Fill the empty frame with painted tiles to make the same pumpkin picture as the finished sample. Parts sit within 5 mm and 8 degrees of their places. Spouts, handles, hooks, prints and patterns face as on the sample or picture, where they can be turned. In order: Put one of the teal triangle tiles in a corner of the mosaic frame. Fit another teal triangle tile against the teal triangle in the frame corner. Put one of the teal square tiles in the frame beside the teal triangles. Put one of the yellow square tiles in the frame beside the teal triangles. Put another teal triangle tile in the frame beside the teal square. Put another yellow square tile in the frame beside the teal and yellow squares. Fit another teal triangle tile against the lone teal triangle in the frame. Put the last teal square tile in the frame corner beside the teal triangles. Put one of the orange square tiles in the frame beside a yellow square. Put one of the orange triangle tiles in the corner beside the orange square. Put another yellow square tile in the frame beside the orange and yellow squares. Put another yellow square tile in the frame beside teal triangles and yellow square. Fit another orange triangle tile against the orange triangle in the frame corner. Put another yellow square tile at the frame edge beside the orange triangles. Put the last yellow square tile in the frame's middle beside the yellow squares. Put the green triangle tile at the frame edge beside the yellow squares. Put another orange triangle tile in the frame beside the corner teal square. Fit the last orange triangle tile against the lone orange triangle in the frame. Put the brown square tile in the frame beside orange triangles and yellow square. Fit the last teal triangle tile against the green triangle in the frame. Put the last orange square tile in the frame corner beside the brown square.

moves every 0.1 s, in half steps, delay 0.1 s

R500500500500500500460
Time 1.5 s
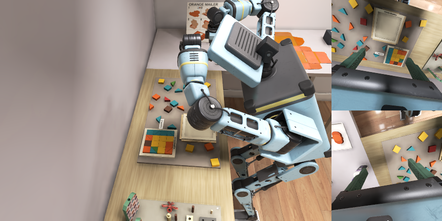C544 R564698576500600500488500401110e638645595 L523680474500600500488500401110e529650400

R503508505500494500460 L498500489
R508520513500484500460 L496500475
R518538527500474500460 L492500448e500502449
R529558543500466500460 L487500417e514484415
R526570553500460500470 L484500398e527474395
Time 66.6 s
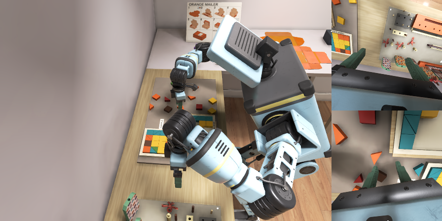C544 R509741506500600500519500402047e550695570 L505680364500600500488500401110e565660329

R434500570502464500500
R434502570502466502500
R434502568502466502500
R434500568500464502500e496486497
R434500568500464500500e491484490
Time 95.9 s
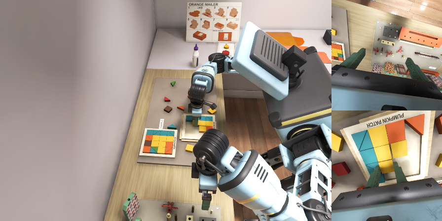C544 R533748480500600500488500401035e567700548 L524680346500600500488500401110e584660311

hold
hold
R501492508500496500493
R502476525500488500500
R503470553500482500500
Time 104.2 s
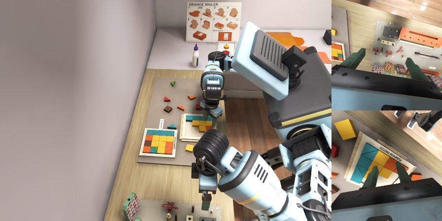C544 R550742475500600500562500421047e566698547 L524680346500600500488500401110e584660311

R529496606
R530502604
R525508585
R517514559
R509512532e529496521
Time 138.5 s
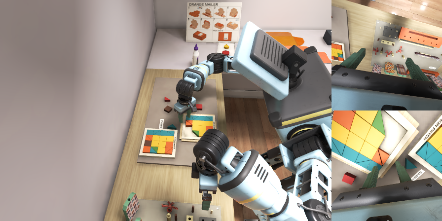C544 R516743484500600500424500435047e564697543 L524680346500600500488500401110e584660311

R434490580500486500500
R434498580500486500500e501484506
R437502577500486500500e498484500
R447506564502488502500
R465512543502490502500
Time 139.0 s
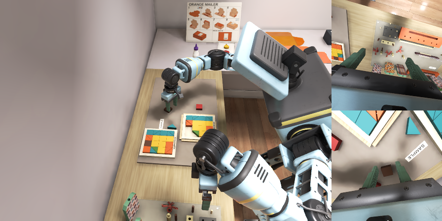C544 R499741505501600499433500426047e565693545 L524680346500600500488500401110e584660311

R482512523
R492506509500496500500
R498502500500498500500
hold
hold
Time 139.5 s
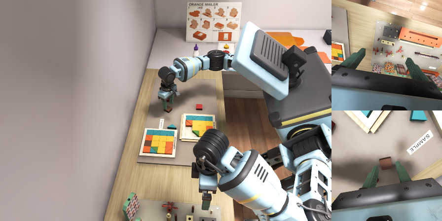C544 R496743510500600500436500423047e564693544 L524680346500600500488500401110e584660311

R499512506500502500500
R496524512
R498530510
R500528502
R500520500
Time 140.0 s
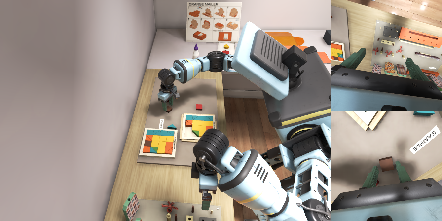C544 R495748511500600500436500423047e565695544 L524680346500600500488500401110e584660311

R500510500
hold
R500500500
R500500500500500500480
hold
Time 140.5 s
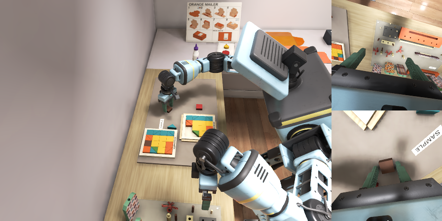C544 R495750511500600500436500423047e565697544 L524680346500600500488500401110e584660311

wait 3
R500500500500500500491
hold
hold
R508476487500492500500
R519456473500484500500
R533454449500478500500
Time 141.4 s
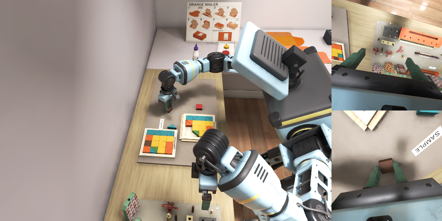C544 R496749510500600500437500422035e565696544 L524680346500600500488500401110e584660311

R548470429500472500500e500486502
R554478418500470500500
R556484418500470500500
R556490416498470498500
R554494418498470498500
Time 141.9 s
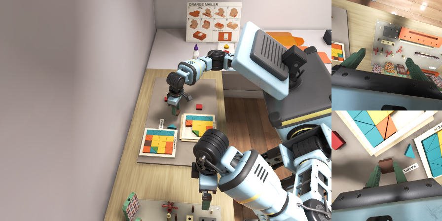C544 R508740492499600500459500409035e564693544 L524680346500600500488500401110e584660311

R554502420500470500500
R551510425500472500500
R537514445500476500500e491504478
R522514467498482500500
R510508486498490500500
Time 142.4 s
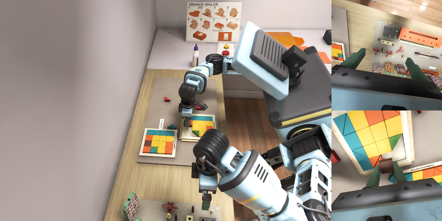C544 R521741473500600500484500401035e561695537 L524680346500600500488500401110e584660311

hold
R500500500
hold
R498502500
R498508502
R498512502
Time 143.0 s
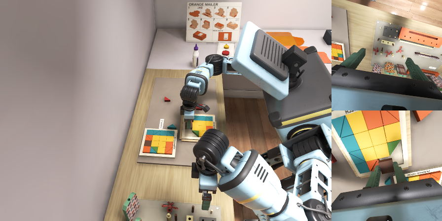C544 R522743471500600500488500401035e561695537 L524680346500600500488500401110e584660311

R498516502
R498514502
R502512502
R506508503
R506508503
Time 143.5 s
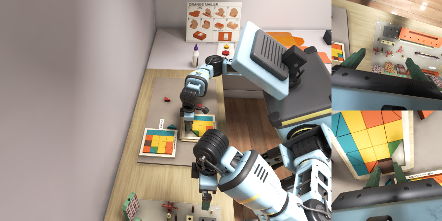C544 R522746471500600500488500401035e562697537 L524680346500600500488500401110e584660311

R502508502
R500506502
hold
hold
hold
R500500500500500500510
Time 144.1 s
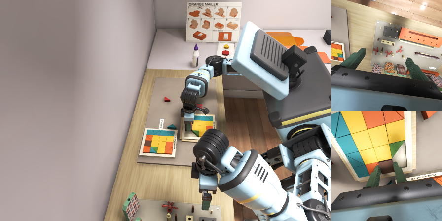C544 R523748472500600500488500401035e562698538 L524680346500600500488500401110e584660311

R500500500500500500508
hold
hold
R494492501500502500488
R483478503
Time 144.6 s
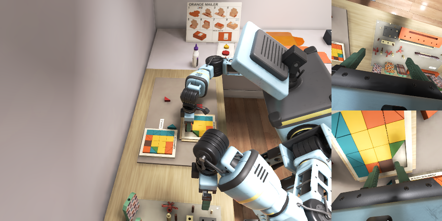C544 R523748472500600500488500401036e562698538 L524680346500600500488500401110e584660311

R464470508500504500500
R441474515
R426484516500504500500
R424494516500506500500
R437502514502506500500e491488470
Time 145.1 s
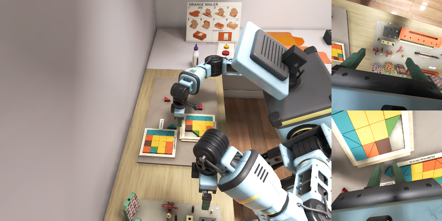C544 R509742475500600499484499401031e560695533 L524680346500600500488500401110e584660311

R458510509e492490476
R477510504500502502500
R491506503
hold
hold
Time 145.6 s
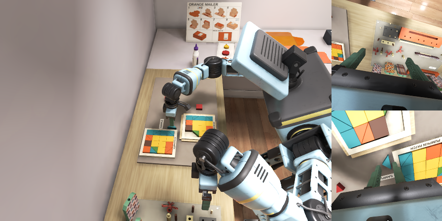C544 R501743477500600500482500402031e558693528 L524680346500600500488500401110e584660311

hold
R497512506
R496524510
R497526508
R500520502
R500516498500502500500
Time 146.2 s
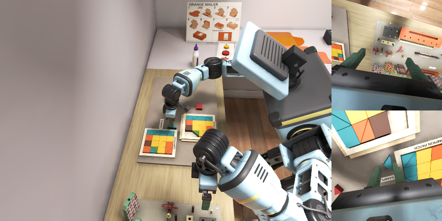C544 R500747478500600500482500402031e558695529 L524680346500600500488500401110e584660311

R500514498
R500508500
R500504500
R500502500500500500485
hold
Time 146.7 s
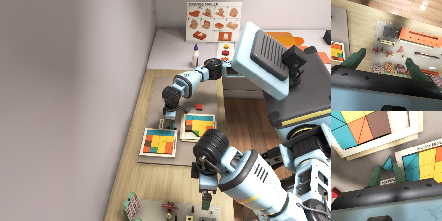C544 R500750478500600500481500402031e558697528 L524680346500600500488500401110e584660311

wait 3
R500500500500500500491
hold
hold
R500482500
R500466500500498500500
R502460498500490500500
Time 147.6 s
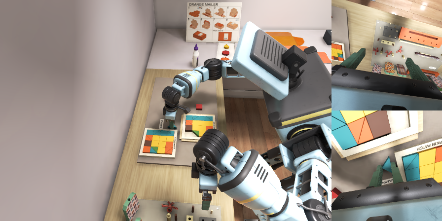C544 R500749478500600500481500402024e558696528 L524680346500600500488500401110e584660311

R505466497500480500500
R509474495500470500500
R511482492500466500500
R514488490500464500500
R514490490500462500500
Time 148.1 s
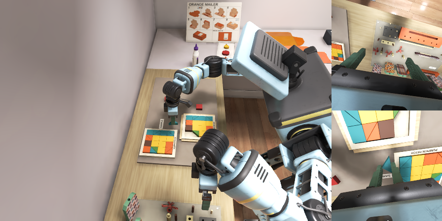C544 R502741477500600499501499400024e558693529 L524680346500600500488500401110e584660311

R514494490500462500500e500490502
R514496490500462500500
R514498490500462500500
R516502490500464500500
R514502490500464500500
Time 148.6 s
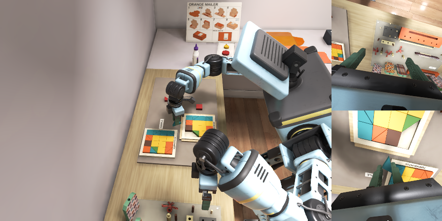C544 R506739474500600500536500407024e558691530 L524680346500600500488500401110e584660311

R514500490500462500500
R514500490500462500500
R514500490500462500500
R514500490500462500500
R514500490500464500500
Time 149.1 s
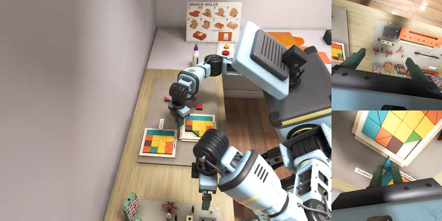C544 R510739471500600499566500425024e559692530 L524680346500600500488500401110e584660311

R514500490500464500500
R514500490500462500500e500492502
R516500488500462500500
R516498490500462500500
R516500490500462500500
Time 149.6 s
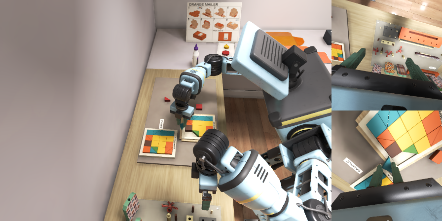C544 R513739468500600500588500452024e559691530 L524680346500600500488500401110e584660311

R514500490500464500500
R514500490500464500500
R514500488500462500500
R514500490500462500500
R514500490500462500500
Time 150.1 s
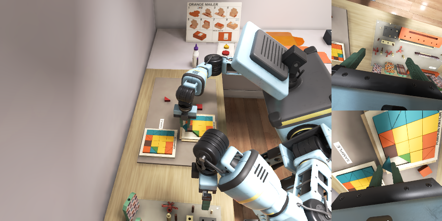C544 R517739466500600500599500485024e558691530 L524680346500600500488500401110e584660311

R514500490500464500500
R514500490500464500500
R514500490500462500500e500492500
R516500490500462500500
R514500490500462500500
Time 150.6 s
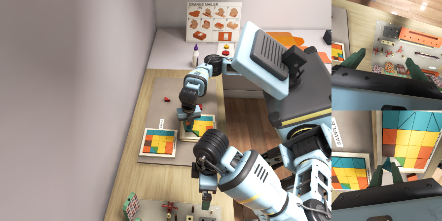C544 R521739463500600500598500520024e558691530 L524680346500600500488500401110e584660311

R514502490500464500500
R514504490500464500500
R513510492500464500500
R509514493500468500500
R505514495500476500500
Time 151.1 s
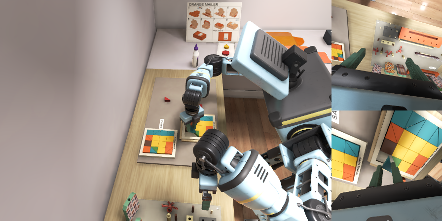C544 R525740461500600500585500552024e558691529 L524680346500600500488500401110e584660311

R503510496
hold
R500500500500500502500
hold
R500500502500500500500
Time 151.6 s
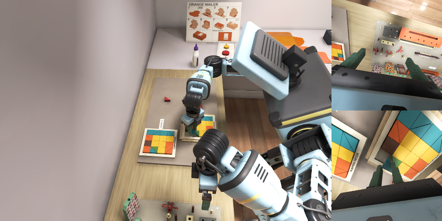C544 R526743460500600500579500561024e558693529 L524680346500600500488500401110e584660311

R500500500
R507500497
R511500492
R509506493
R503512496
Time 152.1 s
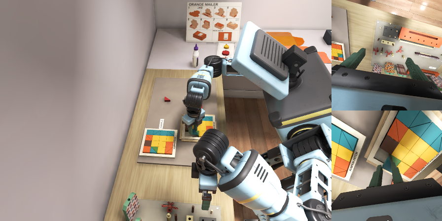C544 R527743459500600500579500561024e558693529 L524680346500600500488500401110e584660311

R500514500
R500514502
R501512504
R503508505
R504508503
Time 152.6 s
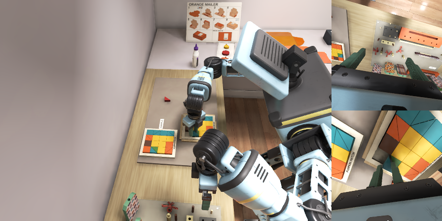C544 R527746459500600500579500561024e558695529 L524680346500600500488500401110e584660311

R504512501
hold
hold
hold
R500500500
R500500500500502500510
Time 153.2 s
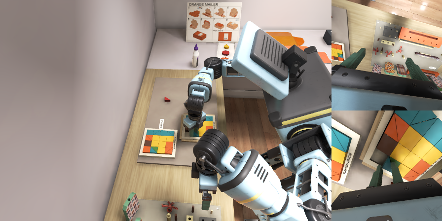C544 R528748459500600500579500561024e559696530 L524680346500600500488500401110e584660311

R500500500500502500508
hold
hold
R500498498500500500515
R508486491500506500500
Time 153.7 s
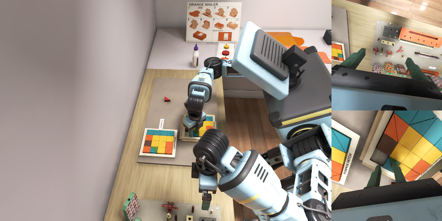C544 R528748459500600500580500561032e559696530 L524680346500600500488500401110e584660311

R519472481500514500500e495480493
R536470463500520500500
R551478448500524500500
R556488440500526500500
R554498444500526498500
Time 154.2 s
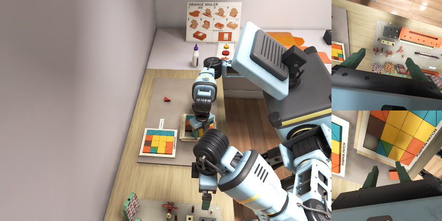C544 R537742450500600500588500547047e557693525 L524680346500600500488500401110e584660311

R539508458500522498500
R525512474500516500500
R512508490498508500500
hold
R500500500
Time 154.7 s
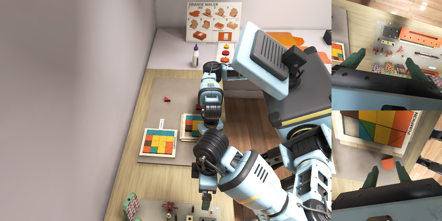C544 R544743442500600500594500533047e556695518 L524680346500600500488500401110e584660311

R500502500500500500500
R500504498
R505512495
R508522491
R507528493500502500500
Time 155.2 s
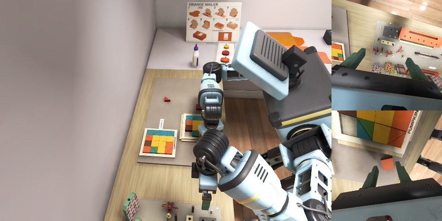C544 R545745442500600500594500533047e556696518 L524680346500600500488500401110e584660311

R503528496
R500520500500500500500
R500510500
hold
hold
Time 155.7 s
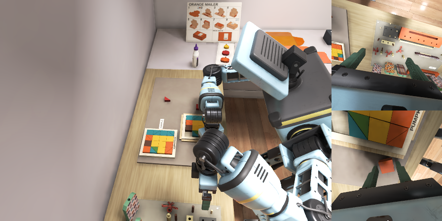C544 R545750441500600500594500533047e556699517 L524680346500600500488500401110e584660311

R500500500500500500480
hold
hold
hold
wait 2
R500482500
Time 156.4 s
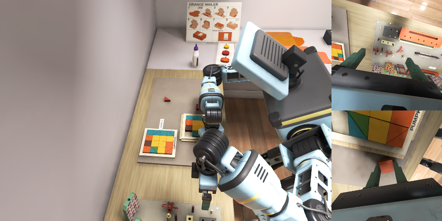C544 R545750441500600500594500533035e556699517 L524680346500600500488500401110e584660311

R498466502
R490462509500508500500
R479468519500516500500e500476514
R458474536500522500500
R441480549500526500500
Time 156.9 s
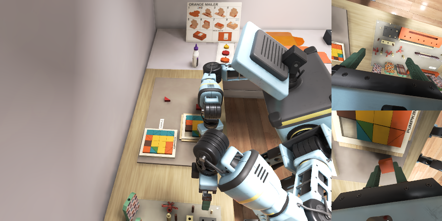C544 R543743443500600500596500527035e556695518 L524680346500600500488500401110e584660311

R434488558500528498500
R434492558502530500500
R436500554502530500500
R441508551500528500500
R455514539500522500500
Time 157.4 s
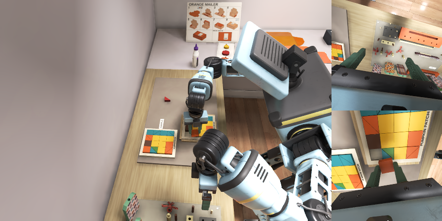C544 R527740457500600500600500501035e558693527 L524680346500600500488500401110e584660311

R472514524500518502500
R486510510
hold
hold
hold
